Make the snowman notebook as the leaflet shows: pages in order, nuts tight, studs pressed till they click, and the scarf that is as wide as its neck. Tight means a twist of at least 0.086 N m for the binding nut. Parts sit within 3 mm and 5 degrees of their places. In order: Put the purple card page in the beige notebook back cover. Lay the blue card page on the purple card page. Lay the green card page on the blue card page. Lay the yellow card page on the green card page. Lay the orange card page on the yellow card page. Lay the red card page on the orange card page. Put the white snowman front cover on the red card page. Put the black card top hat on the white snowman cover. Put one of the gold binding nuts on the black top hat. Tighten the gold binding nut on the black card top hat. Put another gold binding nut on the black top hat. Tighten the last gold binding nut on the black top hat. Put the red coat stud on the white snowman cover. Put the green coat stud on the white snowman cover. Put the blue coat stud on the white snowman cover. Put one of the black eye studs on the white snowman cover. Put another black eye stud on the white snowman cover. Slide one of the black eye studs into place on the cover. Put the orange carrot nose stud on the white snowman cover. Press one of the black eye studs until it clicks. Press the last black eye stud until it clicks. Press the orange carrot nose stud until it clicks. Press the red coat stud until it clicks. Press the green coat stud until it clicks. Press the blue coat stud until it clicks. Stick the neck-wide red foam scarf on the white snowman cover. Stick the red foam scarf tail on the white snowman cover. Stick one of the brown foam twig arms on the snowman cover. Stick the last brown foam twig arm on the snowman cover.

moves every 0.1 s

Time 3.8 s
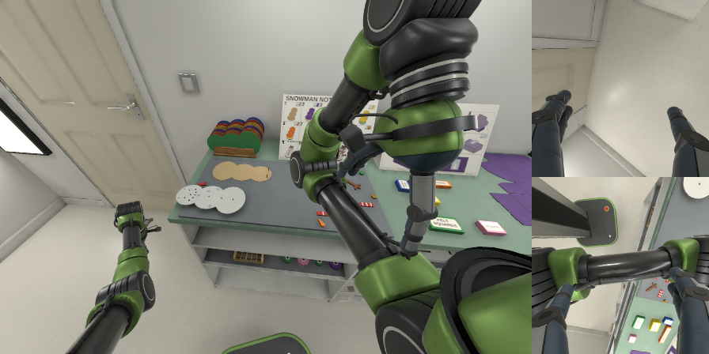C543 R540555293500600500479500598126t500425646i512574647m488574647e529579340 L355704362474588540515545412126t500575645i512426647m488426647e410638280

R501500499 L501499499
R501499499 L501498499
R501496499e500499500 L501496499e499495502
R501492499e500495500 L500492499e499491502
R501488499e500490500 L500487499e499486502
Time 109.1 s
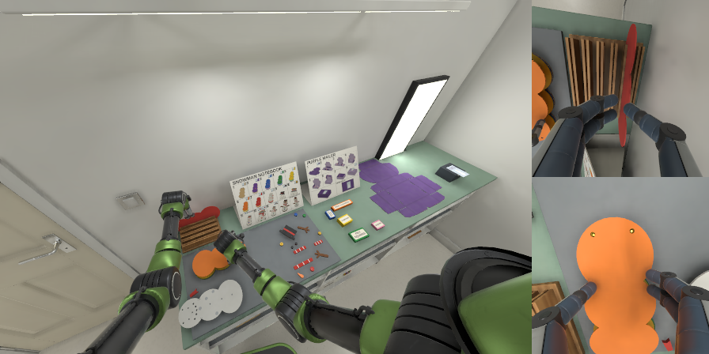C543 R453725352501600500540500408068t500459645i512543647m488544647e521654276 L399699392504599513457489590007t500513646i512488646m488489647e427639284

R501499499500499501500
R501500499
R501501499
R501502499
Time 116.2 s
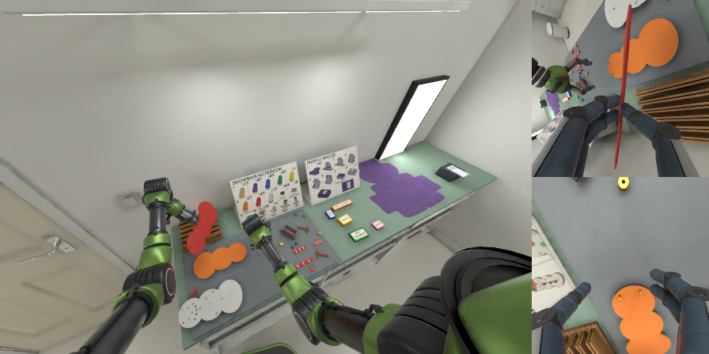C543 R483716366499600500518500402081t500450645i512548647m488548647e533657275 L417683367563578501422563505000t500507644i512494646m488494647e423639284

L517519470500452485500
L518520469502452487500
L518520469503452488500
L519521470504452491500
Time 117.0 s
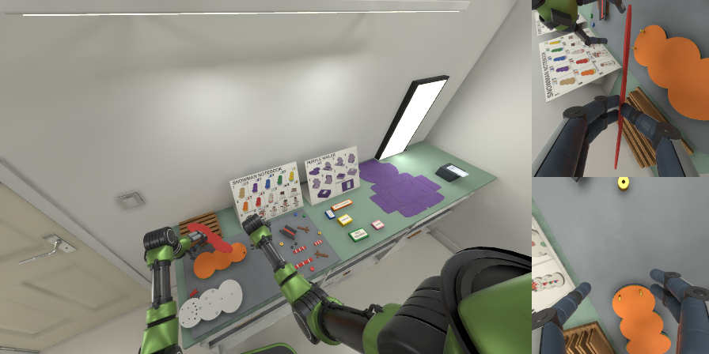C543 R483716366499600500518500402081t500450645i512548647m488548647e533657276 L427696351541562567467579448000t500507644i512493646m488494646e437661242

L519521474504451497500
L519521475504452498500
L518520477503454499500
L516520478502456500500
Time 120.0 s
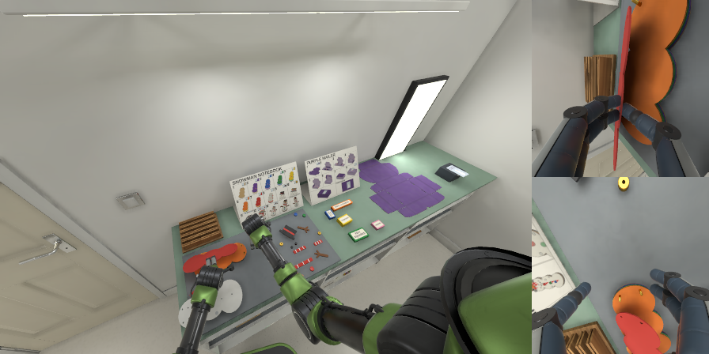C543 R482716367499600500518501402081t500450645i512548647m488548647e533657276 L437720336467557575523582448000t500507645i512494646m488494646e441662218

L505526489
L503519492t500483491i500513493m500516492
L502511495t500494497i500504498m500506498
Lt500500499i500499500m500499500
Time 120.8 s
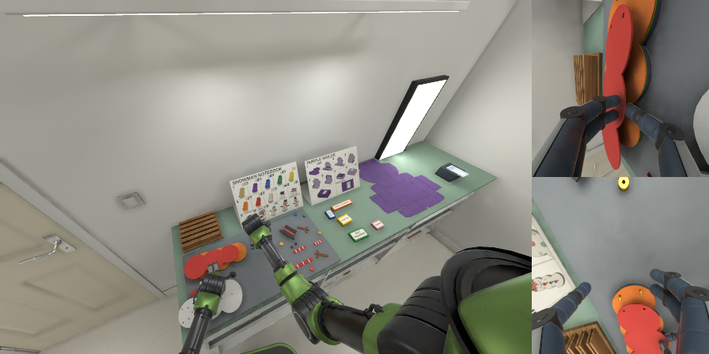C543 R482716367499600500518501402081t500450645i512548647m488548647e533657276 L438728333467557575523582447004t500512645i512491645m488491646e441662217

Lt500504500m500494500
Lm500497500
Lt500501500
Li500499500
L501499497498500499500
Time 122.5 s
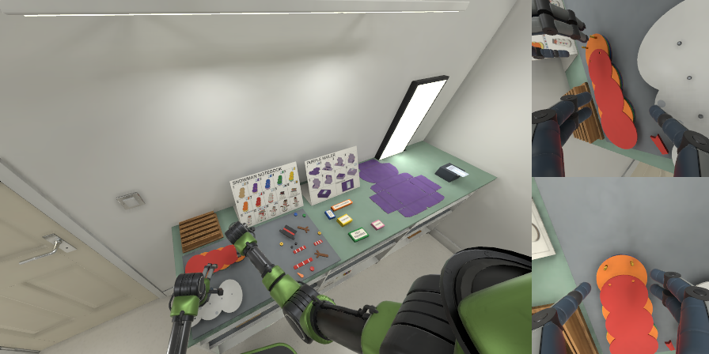C543 R463720358501600500534500406081t500450645i512548647m488548647e526655276 L439718318510576564487564425080t500549646i512452647m488452647e443661210

R474504487500493500500 L491494484486554506500
R485502492 L490496483487557508500m500499500
R493501495 L491497482487559511500
L491498481489561513500
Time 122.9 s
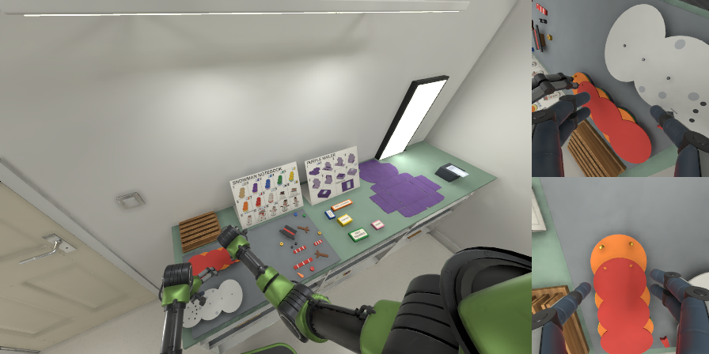C543 R457721355501600500539500408081t500450645i512548647m488548647e523654277 L437716313535585538441552439082t500550646i512451646m488451647e444662217

L492498480491563515500
L492498480493564517500
L492499479496564518500
L493500479499565519500
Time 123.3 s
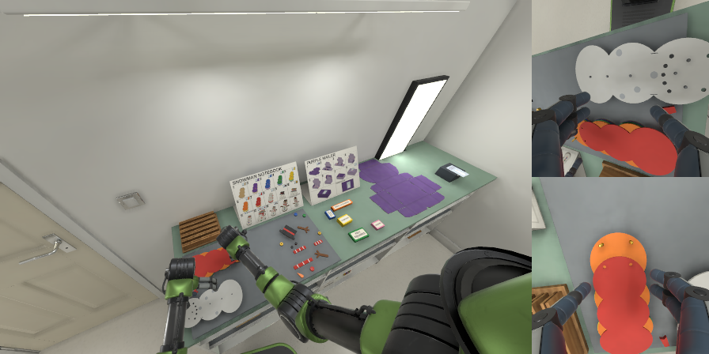C543 R456721354501600500540500408081t500450645i512548647m488548647e523654276 L434716306535593506407536489082t500550646i512451646m488451647e443662219

L492502478502565518500
L493506478506565517500
L493510478509564516500
L493515478511561514500
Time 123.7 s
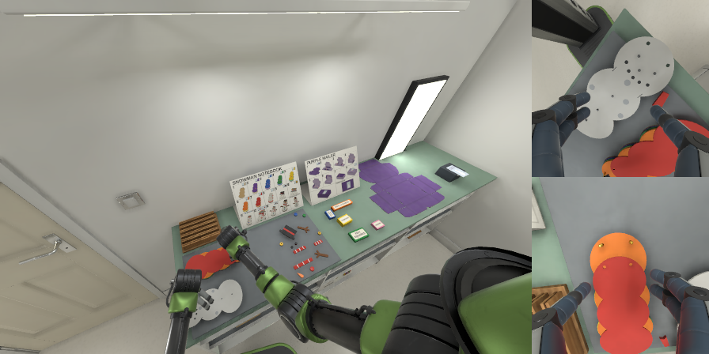C543 R456721354501600500540500408081t500450645i512548647m488548647e523654276 L431718299515598491418518554082t500550646i512451646m488451647e443661208

L494517480512556512500
L495515484510544508500
L496512488508531505500
L498507493506518503500
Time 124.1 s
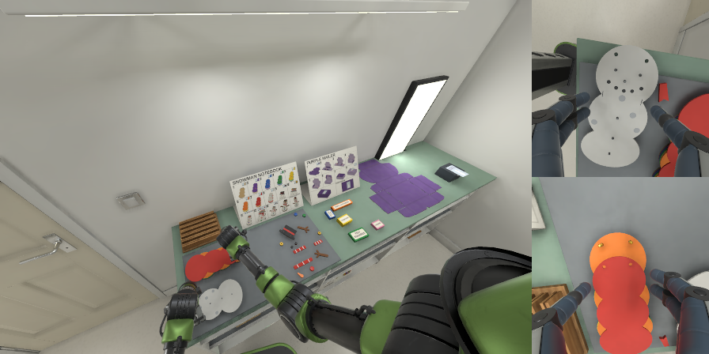C543 R456721355501600500540500408081t500450645i512548647m488548647e523654277 L429723295502600497455503589082t500550646i512451646m488451647e445657195

hold
hold
hold
L501499499500500500500
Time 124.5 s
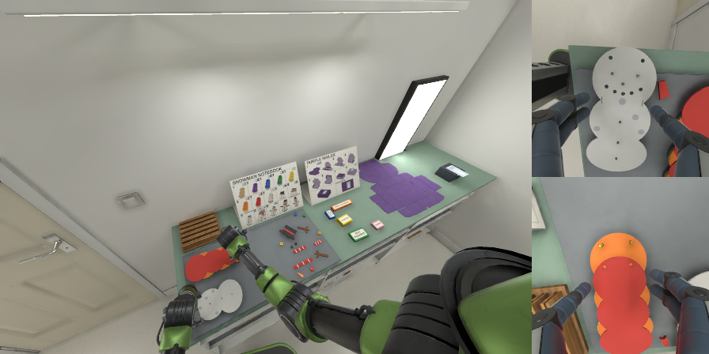C543 R456721354501600500540500408081t500450645i512548647m488548647e523654277 L429724294500600500462500593082t500550646i512451646m488451647e446656192

hold
hold
R497501497
R492503495
R483506492
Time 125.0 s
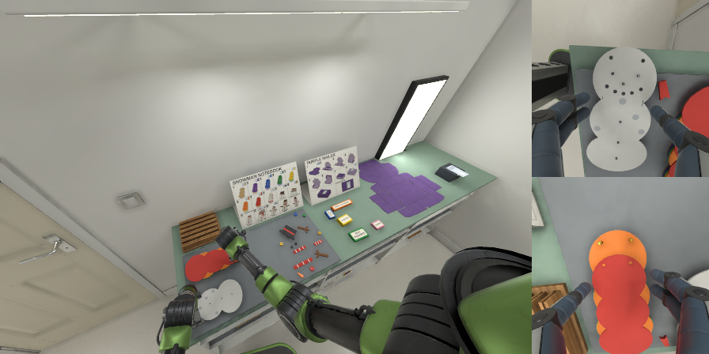C543 R455722354501600500540500408081t500450645i512548647m488548647e522654277 L429724294500600500462500593082t500550646i512451646m488451647e446656193

R475509489500500501500
R472512487
R473515487
R480517490
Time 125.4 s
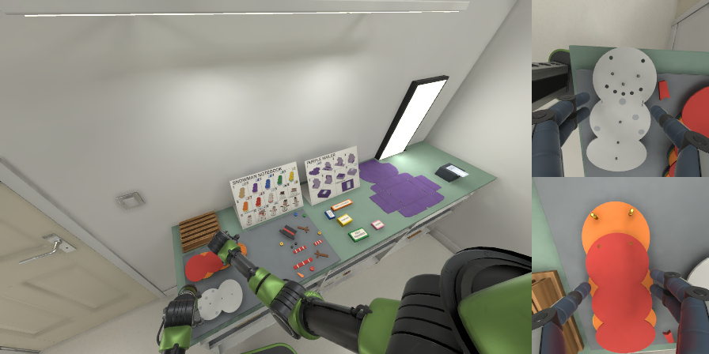C543 R446726350500600500540500408081t500450645i512548647m488548647e518652278 L429724294500600500462500593082t500550646i512451646m488451647e446656193

R488518493
R495516496
R499512498
L501500499
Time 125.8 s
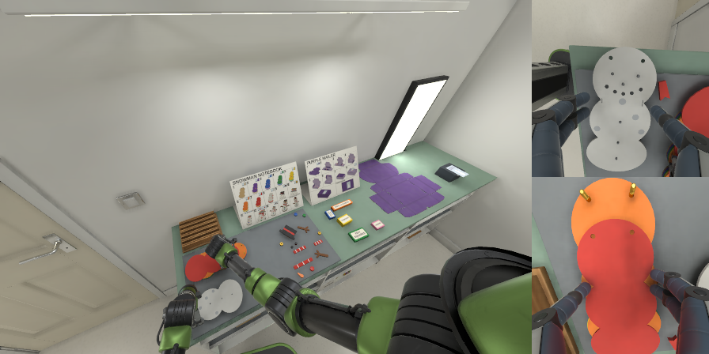C543 R444730349500600500540500408081t500450645i512549647m488548647e514650279 L429724294500600500462500593082t500550646i512451646m488451647e446656193

hold
R501502499
Rt500504500i500496500m500496500
Rt500512500i500488500m500489500
Rt500507500i500495500m500495500
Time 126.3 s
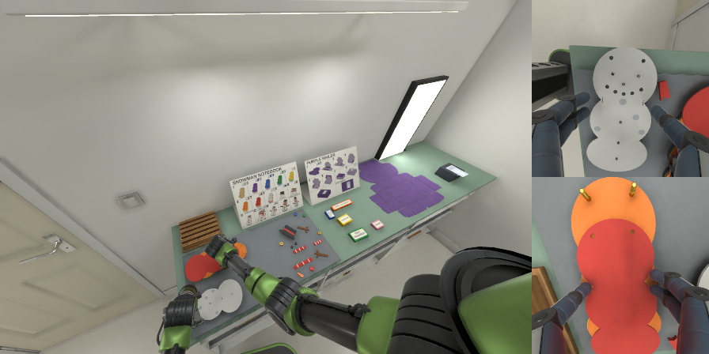C543 R444730350500600500540500408077t500453645i512547647m488547647e514650280 L429724294500600500462500593082t500550646i512451646m488451647e446656193

R501502499t500513499i500490500m500489500
Rt500518498i500486499m500485499
Ri500485499
Rt500516498
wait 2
R502500499
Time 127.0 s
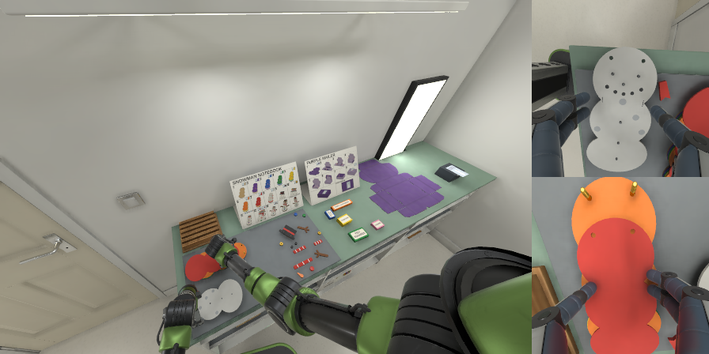C543 R444730350500600500540500408068t500459645i512543646m488544647e514650280 L429724294500600500462500593082t500550646i512451646m488451647e446656193

R502496499
R504489499
R507482500
R513479502
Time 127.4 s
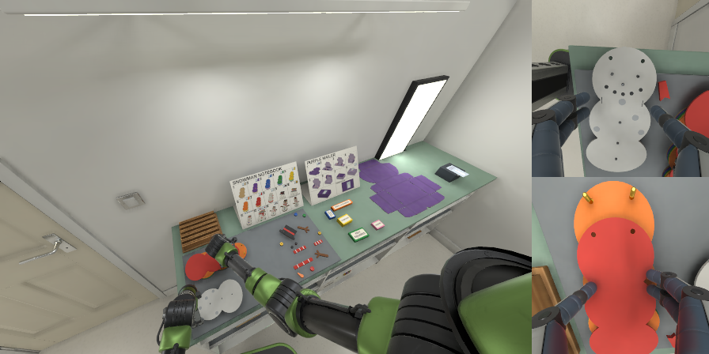C543 R445728349500600500540500408068t500459645i512543647m488544647e515651278 L429724294500600500462500593082t500550646i512451646m488451647e447656192

R519483504
R522490507
R522497507
R517502506
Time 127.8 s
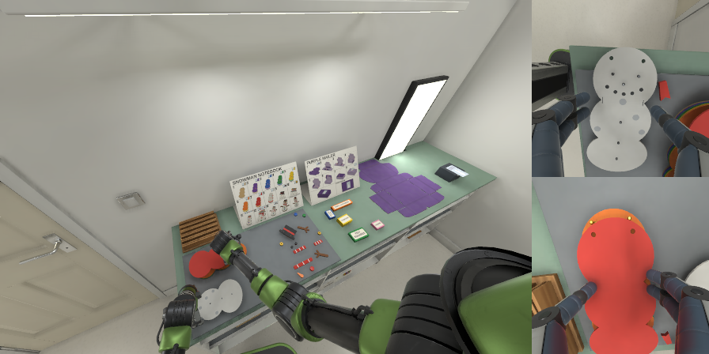C543 R450724351500600500540500408068t500459645i512543647m488544647e520653277 L429724294500600500462500593082t500550646i512451646m488451647e446656193

R511503504
hold
R503501500
hold
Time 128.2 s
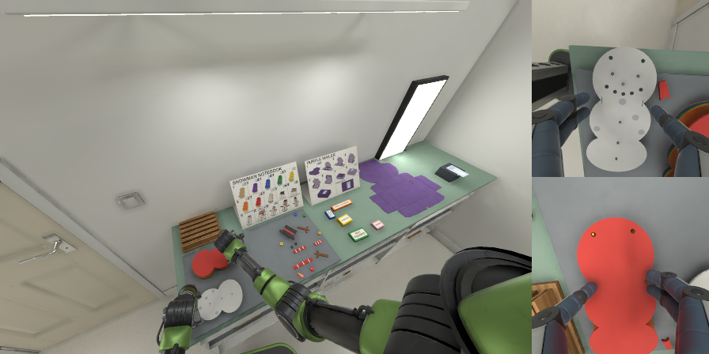C543 R453725352500600500540500408068t500459645i512543647m488544647e521653277 L429724294500600500462500593082t500550646i512451646m488451647e446656193

hold
hold
R501499500500499501500
R501499501500498501500
hold
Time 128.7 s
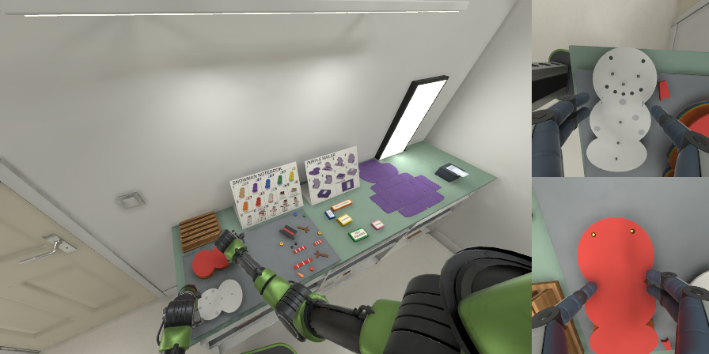C543 R453725353500600500541500409068t500459645i512543647m488544647e521653277 L429724294500600500462500593082t500550646i512451646m488451647e446656193

hold
hold
R501499499
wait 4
R501500499
R501501499
R501502499
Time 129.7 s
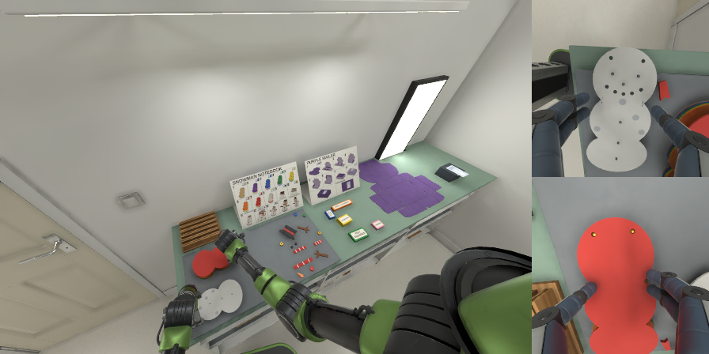C543 R453726353499600500541500409068t500459645i512543647m488544647e521653277 L429724294500600500462500593082t500550646i512451646m488451647e446656193

R501503499
hold
hold
hold
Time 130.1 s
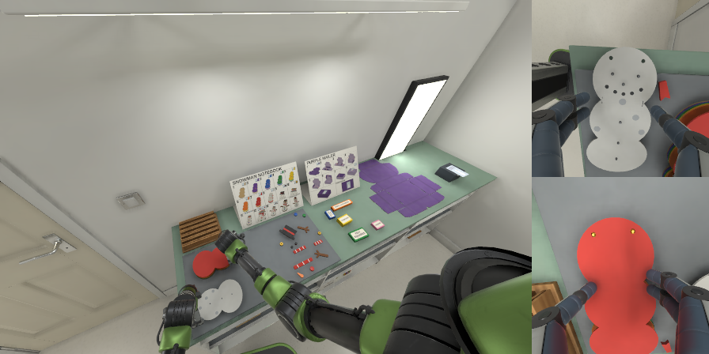C543 R453727353499600500541500409068t500459645i512543647m488544647e521653277 L429724294500600500462500593082t500550646i512451646m488451647e446656193

hold
R501502499
R501504499
R501506499
R500506499
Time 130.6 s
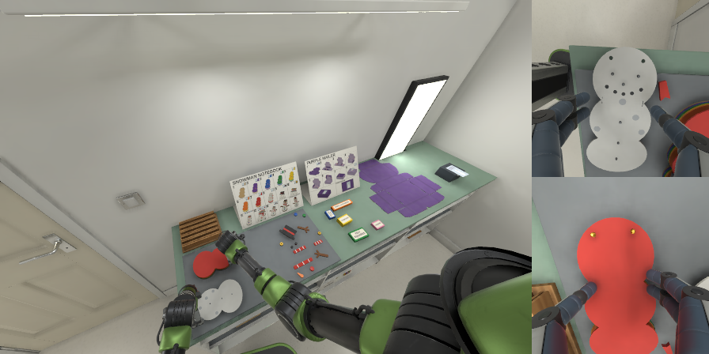C543 R453728353499600500541500409068t500459645i512543647m488544647e521653277 L429724294500600500462500593082t500550646i512451646m488451647e446656193

hold
hold
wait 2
R501502500 L502504500
R501504500t500515498 L503508500
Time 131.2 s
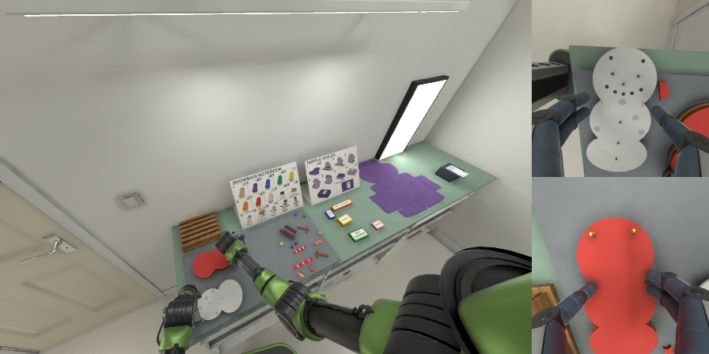C543 R453729353499600500541500409068t500459645i512543647m488544647e521653278 L429724294500600500462500593082t500550646i512451646m488451647e446656193

Rt500510499i500491499m500490499 L504514501
Rt500500501i500499500m500498500 L504517501
Rt500493500i500504500m500504500 L503516501
R501498499t500492500i500505500m500505500 L502512500t500496500i500505500m500504500
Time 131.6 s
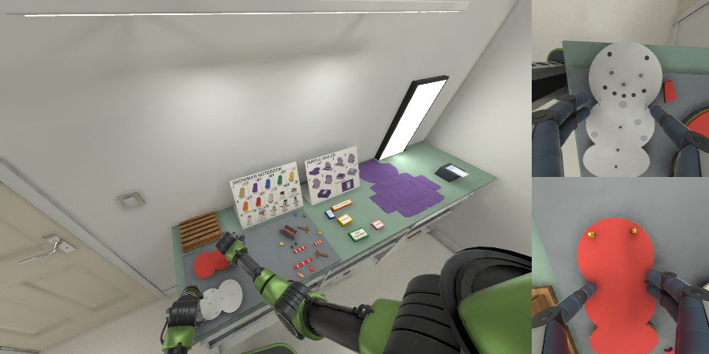C543 R453730353499600500541500409069t500458646i512543647m488544647e521653278 L430729294500600500462500593082t500550646i512451646m488451647e446657194

R501492499t500492500i500506500 L502507499t500488500i500512500m500512500
R501483499t500496500i500503500 Lt500498500i500502500m500501500
R501472499t500499500i500501500m500501500 L501502499t500496500i500503500m500504500
R501465499
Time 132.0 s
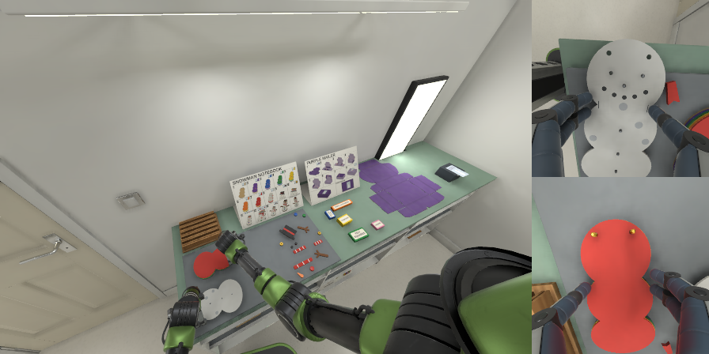C543 R453726353499600500541500409081t500450646i512548647m488548647e521653277 L430731295500600500462500593078t500548645i512454646m488452646e445657194

R501471499
R501481499
hold
hold
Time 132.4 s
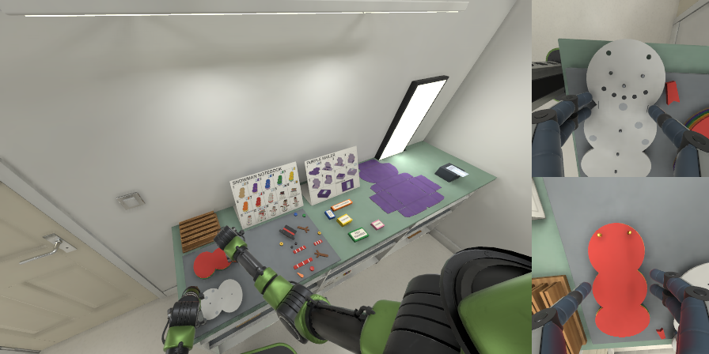C543 R453719353499600500541500409080t500451645i512548647m488548647e522654277 L430731295500600500462500593077t500547645i512454646m488452646e445657194

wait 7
Lt500498500i500502500m500502500
Lt500501500i500500501m500500501
Lt500502500i500498500m500498500
Lt500503500i500497500m500497500
Lt500503500i500497500m500497500
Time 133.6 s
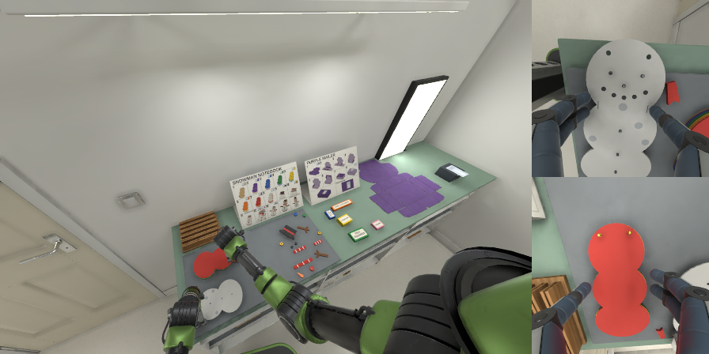C543 R453719353499600500541500409080t500451645i512548647m488548647e522654276 L430731295500600500462500593082t500550645i512451646m488450646e445657194

Li500498500
hold
Lt500501500
L501496499
L501489499
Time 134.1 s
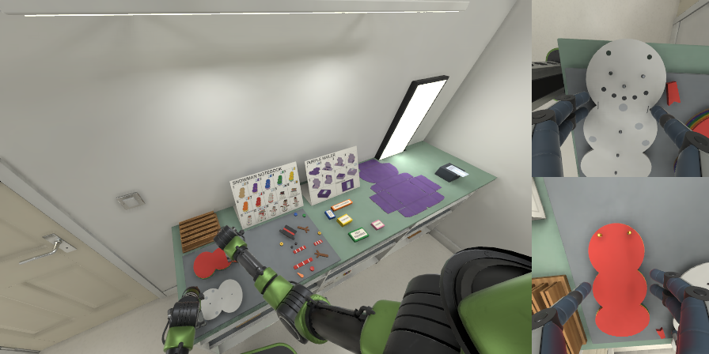C543 R453719353499600500541500409080t500451645i512548647m488548647e522654276 L430731294500600500462500593085t500552645i512450647m488448646e445657194

L501483499
L501479499m500501500
L501481499
hold
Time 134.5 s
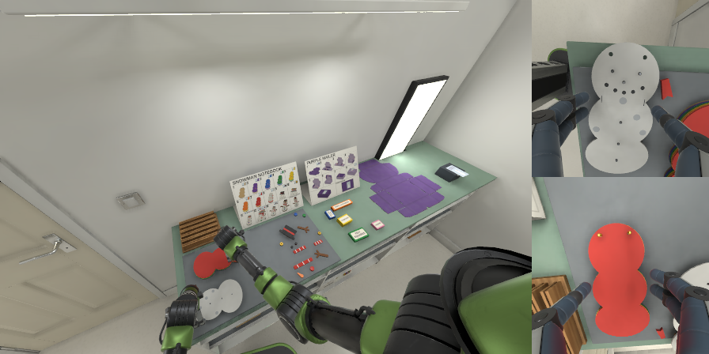C543 R453719353499600500541500409080t500451645i512548647m488548647e522654276 L430725294500600500462500593085t500552645i512450647m488449646e446656193

Lm500501500
hold
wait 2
L500501500t500499500m500501500
L499502500
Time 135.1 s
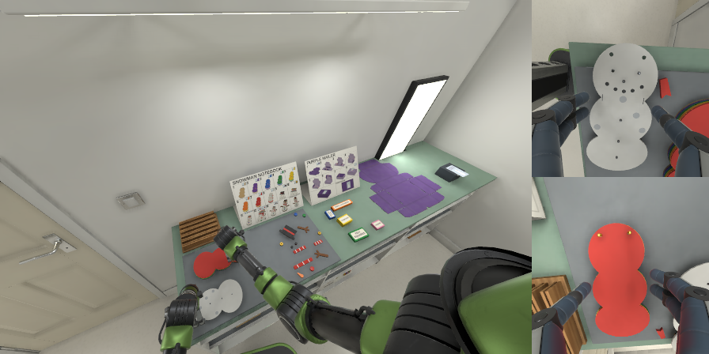C543 R453719353499600500541500409080t500451645i512548647m488548647e522654276 L430724294500600500462500593085t500552645i512450647m488449646e446656193

hold
hold
hold
hold
L501504499
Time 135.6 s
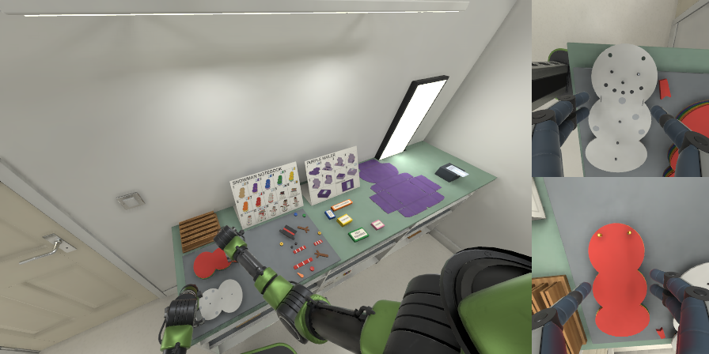C543 R453719353499600500541500409080t500451645i512548647m488548647e522654276 L429725294500600500462500593084t500551645i512450647m488450646e446656193

L502508499501501501500
L502513499
L502515499
L501514499
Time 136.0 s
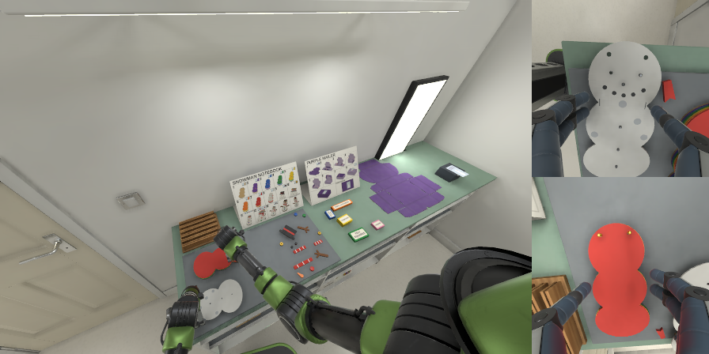C543 R453719353499600500541500409080t500451645i512548647m488548647e522654276 L430729294499600501463499593084t500551645i512450647m488450646e445656193

L501510500
L501506500
hold
L501501499
Lt500495500i500504500
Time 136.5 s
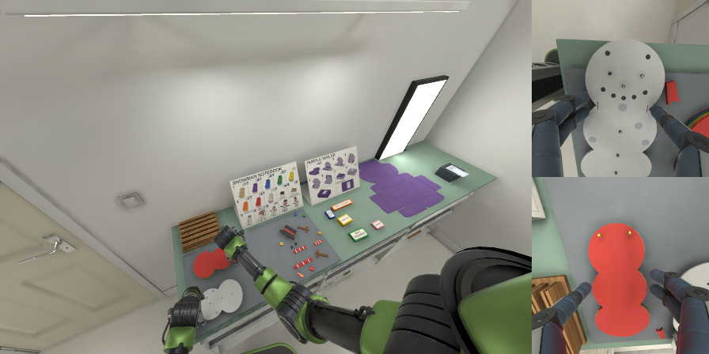C543 R453719353499600500541500409080t500451645i512548647m488548647e522654276 L430731295499600501463499593084t500551645i512450647m488450646e445657194

Lt500488500i500512500
Lt500493500i500512500
Li500504500m500506500
Lm500507500
hold
Lm500505501
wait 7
Lt500498500i500502500m500503500
Lt500501500i500500501m500500501
Lt500502500i500498500m500498500
Lt500503500i500497500m500497500
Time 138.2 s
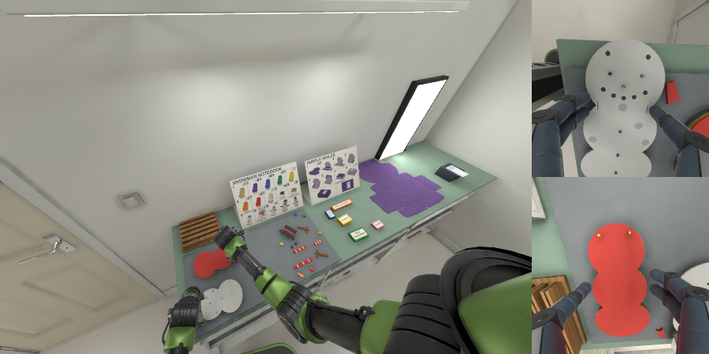C543 R453719353499600500541500409080t500451645i512548647m488548647e522654276 L430731295499600501463499593083t500549645i512450647m488449647e445657194

Lm500497500
Li500498500m500498500
L501496499t500501500i500499500m500500499
L501489499m500502500
L501483499t500502500
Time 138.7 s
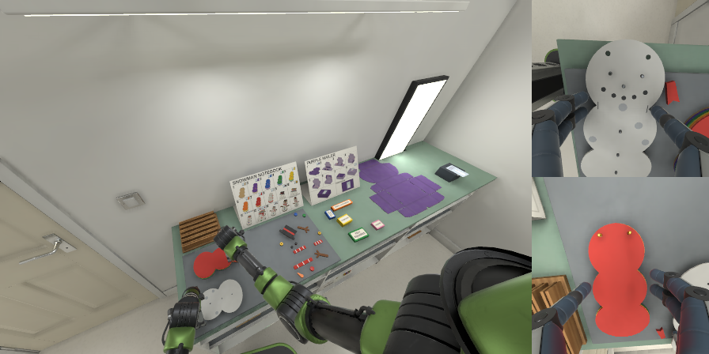C543 R453719353499600500541500409080t500451645i512548647m488548647e522654276 L430730294499600501463499593086t500551645i512448647m488448646e445657193

L501479499t500501500
L501481499
hold
hold
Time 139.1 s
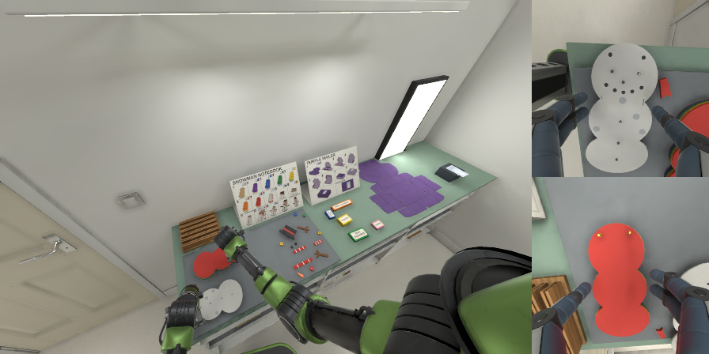C543 R453719353499600500541500409080t500451645i512548647m488548647e522654276 L430725294499600501463499593087t500552645i512448647m488449647e445656192

hold
hold
hold
L500501499499499500500t500497500i500502500m500501500
L500502499t500493500i500504500m500504500
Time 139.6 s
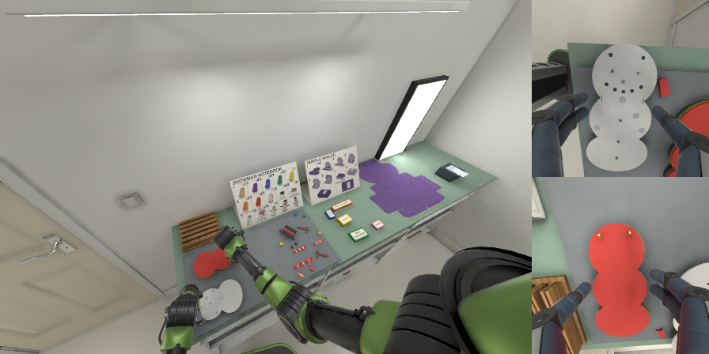C543 R453719353499600500541500409080t500451645i512548647m488548647e522654276 L430724294499600500463500593085t500551645i512449647m488449647e446656193

Lt500498500i500501500m500501500
L500501500t500501500i500501500m500501500
hold
hold
hold
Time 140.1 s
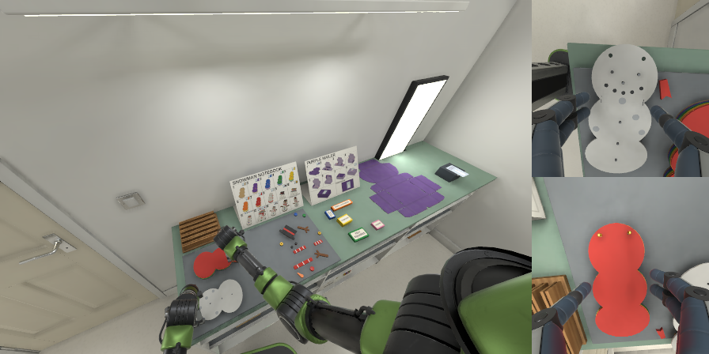C543 R453719353499600500541500409080t500451645i512548647m488548647e522654276 L429725294499600500462500593082t500550645i512451647m488451647e446656193

L501506499501500499500
L502513500
L502517499
L502516500
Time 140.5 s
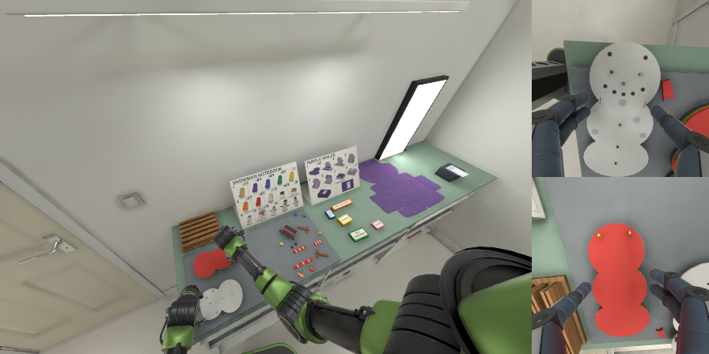C543 R453719353499600500541500409080t500451645i512548647m488548647e522654276 L430728295500600500462500593083t500551645i512451647m488451647e446657193

L501511499
hold
hold
Lt500495500i500504500
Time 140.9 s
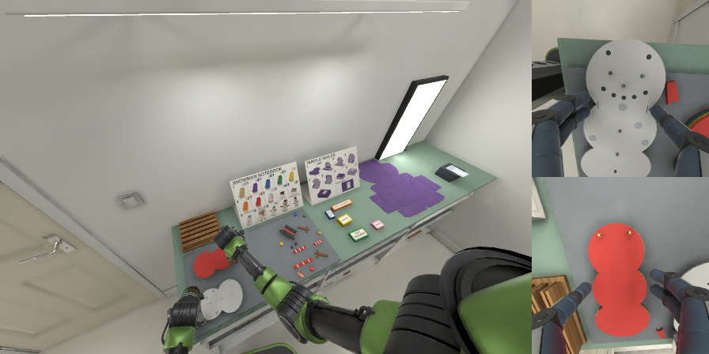C543 R453719353499600500541500409080t500451645i512548647m488548647e522654276 L430731295501600500462500593083t500551645i512451647m488450647e446657194

Lt500487500i500512500
Lt500493500i500512500
Li500503500m500506500
Lt500497500i500503500m500507500
hold
Lm500505500
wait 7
Lt500498500i500502500m500502500
Lt500499500i500500501m500500501
Lt500502500i500498500m500498500
Lt500503500i500497500m500497500
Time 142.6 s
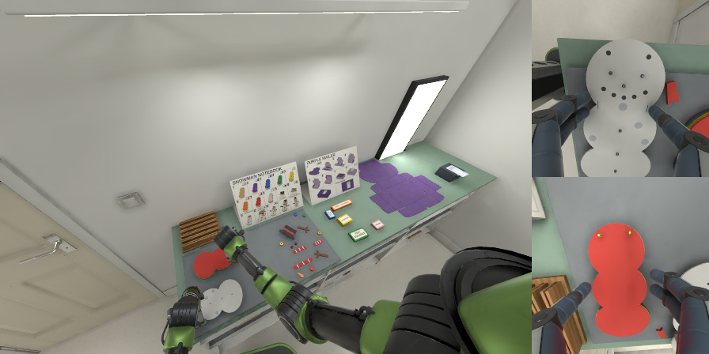C543 R453719353499600500541500409080t500451645i512548647m488548647e522654276 L430731295500600501462500593080t500548645i512451647m488450647e446657194

Lt500503500
Li500498500m500498500
Lt500502500i500499500
hold
L501496499m500501500
L501489500
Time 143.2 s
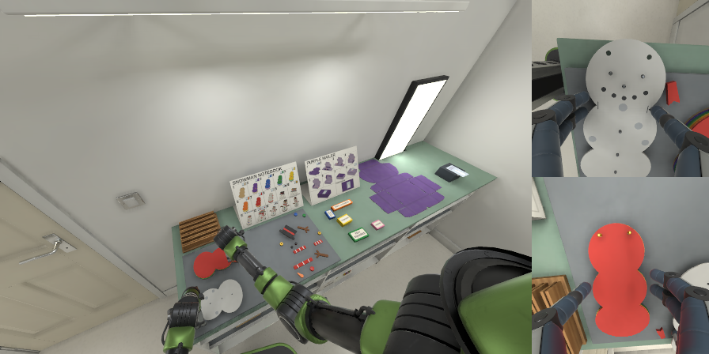C543 R453719353499600500541500409080t500451645i512548647m488548647e522654276 L430731294500600500462500593085t500551645i512450647m488448646e446657194

L501483500
L501479500m500501500
L501481499
hold
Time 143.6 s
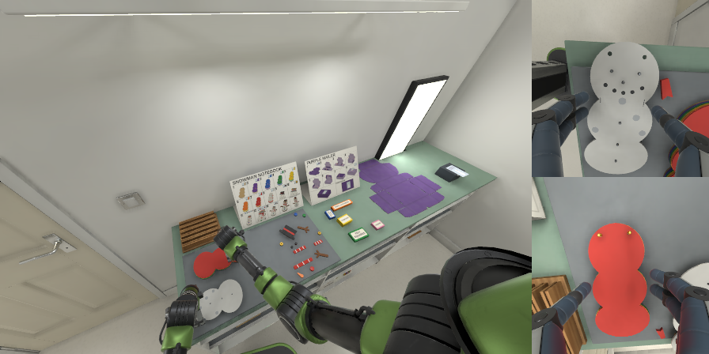C543 R453719353499600500541500409080t500451645i512548647m488548647e522654276 L430725295500600501462500593085t500551645i512450647m488449646e446656193

hold
hold
hold
hold
L500501499t500499500i500501500m500502500
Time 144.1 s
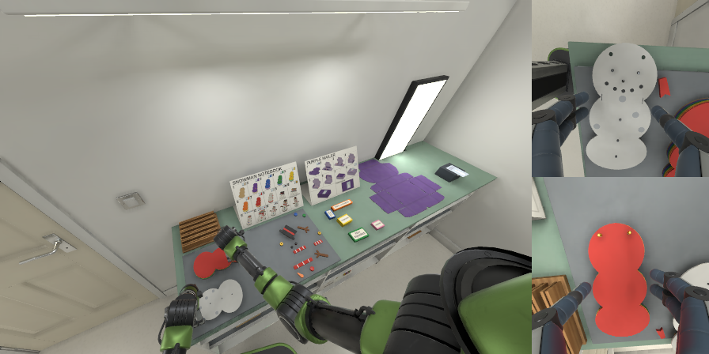C543 R453719353499600500541500409080t500451645i512548647m488548647e522654276 L430724294500600501462500593085t500551645i512450647m488449646e446656193

L499503499499501501500
hold
hold
hold
hold
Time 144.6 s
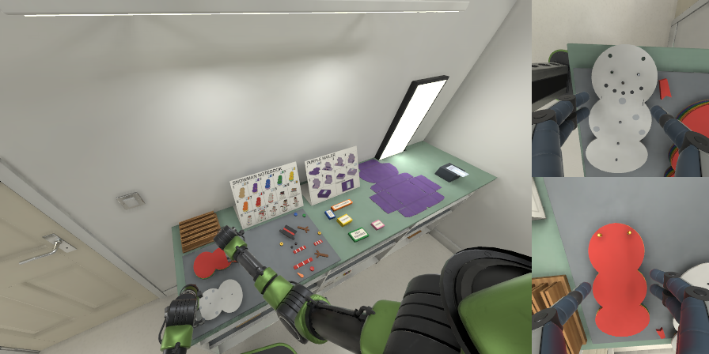C543 R453719353499600500541500409080t500451645i512548647m488548647e522654276 L429725294500600500463500593083t500551645i512450647m488450646e446656193

L502507500501500500500
L502513500
L502517500501499500500
L501516500
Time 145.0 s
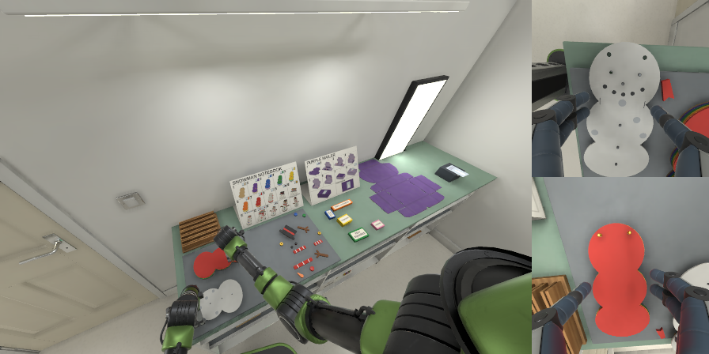C543 R453719353499600500541500409080t500451645i512548647m488548647e522654276 L430728295500600500463500593083t500551645i512450647m488450646e446657194

L501511500
L501506499
hold
Lt500495500i500504499
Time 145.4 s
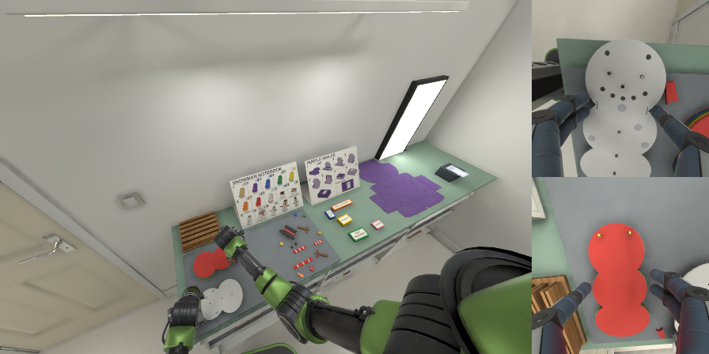C543 R453719353499600500541500409080t500451645i512548647m488548647e522654276 L430731295500600500462500593083t500551645i512450647m488450646e445657194

Lt500487500i500511499
Lt500499500i500506500
Lt500495500i500503500m500507500
hold
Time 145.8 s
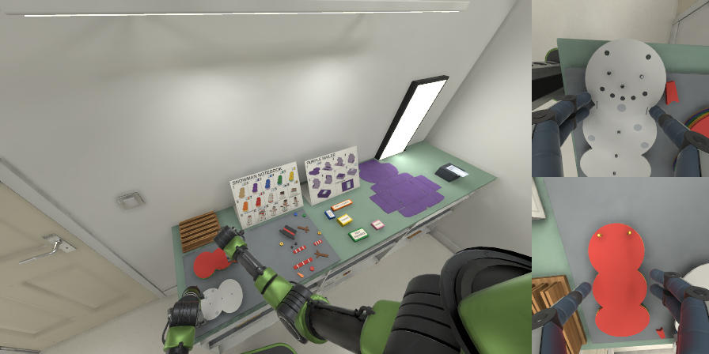C543 R453719353499600500541500409080t500451645i512548647m488548647e522654276 L430731295500600500462500593080t500549645i512453646m488450646e445657194

Lt500493500i500504500m500507500
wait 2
Lt500492500i500505500m500507500
Lt500491500i500506500m500508500
hold
Lt500489500i500507501m500509501
